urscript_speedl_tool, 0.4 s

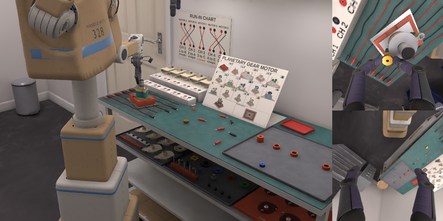R 29 170 1197, 0 100 0, 14 0 99, 126, tips 0 -74 146, 0 74 147. L -166 689 2013, 0 100 0, -12 0 -99, 21, tips 0 19 146, 0 -19 146. Base. Camera 809, 0 40 92, 100 1 0

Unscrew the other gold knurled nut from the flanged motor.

speedl(in_tool([0.000, 0.000, 0.000, 0.00, 0.00, 0.00]), a=5) # right
rq_move(0) # right
set_thumb([0.000, 0.000, 0.000]) # right
set_index([0.000, 0.000, 0.000]) # right
speedl(in_tool([0.000, 0.001, 0.001, 0.00, -0.01, 0.69]), a=5) # left
rq_move(198) # left
set_thumb([0.000, 0.031, 0.008]) # left
set_index([0.000, -0.044, 0.013]) # left
set_base([0.000, 0.000, 0.000])
